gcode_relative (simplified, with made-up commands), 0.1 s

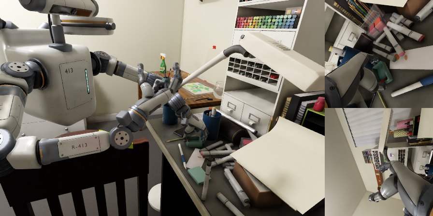R 464 -31 1142, -32 56 76, 86 50 0, 85, tips 15 -3 125, 24 97 125, 7 96 125, -10 40 66, -21 39 59. L 536 217 779, -12 14 -98, -85 -52 3, 64, tips 14 -8 124, 25 -87 126, 7 -87 125, -10 -43 56, -22 -42 51. Camera 692 -516 1247, -37 84 -39, 91 41 3

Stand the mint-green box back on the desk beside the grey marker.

T1 G91 G1 X0.0 Y0.0 Z0.0 A0.0 B0.0 C0.0 S84.9
T2 G91 G1 X-0.2 Y-0.6 Z-1.3 A0.0 B0.0 C0.0 S49.3
